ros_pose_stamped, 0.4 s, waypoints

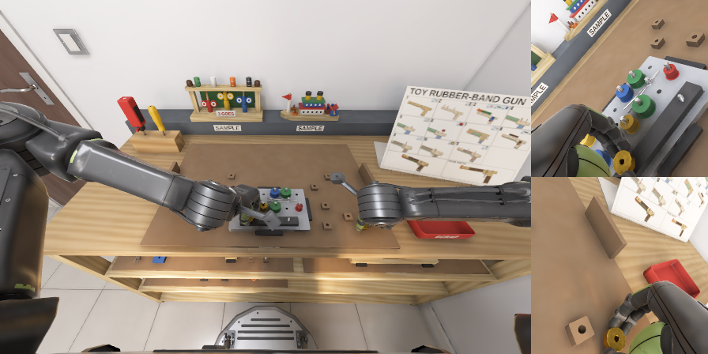R 361 -285 27, -1 0 -100, 56 -83 0, 21, tips 15 29 124, 24 64 125, 6 64 125, -10 43 56, -22 42 51. L 368 44 60, 1 1 -100, -95 32 -1, 20, tips 15 -29 124, 24 -64 125, 6 -65 125, -10 -43 56, -22 -41 51. Base. Head 0 46. Camera 102 -1 493, 69 0 -72, 0 -100 0
right_pose: {position: {x: 0.3612, y: -0.2853, z: 0.0268}, orientation: {x: -0.957, y: -0.290, z: 0.003, w: 0.001}}
right_gripper: {position: 0.0207}
right_thumb: {thumb_x: 0.0154, thumb_y: 0.0287, thumb_z: 0.1241}
right_index: {index_x: 0.0236, index_y: 0.0644, index_z: 0.1251}
right_middle: {middle_x: 0.0057, middle_y: 0.0644, middle_z: 0.1252}
right_ring: {ring_x: -0.0099, ring_y: 0.0432, ring_z: 0.0559}
right_little: {little_x: -0.0219, little_y: 0.0418, little_z: 0.0511}
left_pose: {position: {x: 0.3681, y: 0.0442, z: 0.0596}, orientation: {x: -0.581, y: 0.814, z: 0.002, w: 0.008}}
left_gripper: {position: 0.0200}
left_thumb: {thumb_x: 0.0149, thumb_y: -0.0293, thumb_z: 0.1240}
left_index: {index_x: 0.0239, index_y: -0.0637, index_z: 0.1250}
left_middle: {middle_x: 0.0058, middle_y: -0.0647, middle_z: 0.1252}
left_ring: {ring_x: -0.0100, ring_y: -0.0429, ring_z: 0.0560}
left_little: {little_x: -0.0217, little_y: -0.0415, little_z: 0.0511}
base: {forward: 0.0000, left: 0.0000, turn_left: 0.000}
head: {pan: 0.002, tilt: 0.802}

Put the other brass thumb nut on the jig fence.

right_pose: {position: {x: 0.3611, y: -0.2854, z: 0.0269}, orientation: {x: -0.957, y: -0.290, z: 0.003, w: 0.002}}
right_gripper: {position: 0.0054}
right_thumb: {thumb_x: 0.0156, thumb_y: 0.0382, thumb_z: 0.1219}
right_index: {index_x: 0.0229, index_y: 0.0604, index_z: 0.1241}
right_middle: {middle_x: 0.0057, middle_y: 0.0595, middle_z: 0.1233}
right_ring: {ring_x: -0.0100, ring_y: 0.0435, ring_z: 0.0558}
right_little: {little_x: -0.0215, little_y: 0.0418, little_z: 0.0511}
left_pose: {position: {x: 0.3680, y: 0.0444, z: 0.0560}, orientation: {x: -0.574, y: 0.819, z: 0.002, w: 0.008}}
left_gripper: {position: 0.0053}
left_thumb: {thumb_x: 0.0159, thumb_y: -0.0405, thumb_z: 0.1211}
left_index: {index_x: 0.0228, index_y: -0.0581, index_z: 0.1237}
left_middle: {middle_x: 0.0058, middle_y: -0.0587, middle_z: 0.1232}
left_ring: {ring_x: -0.0104, ring_y: -0.0425, ring_z: 0.0558}
left_little: {little_x: -0.0211, little_y: -0.0407, little_z: 0.0516}
base: {forward: 0.0000, left: 0.0001, turn_left: 0.000}
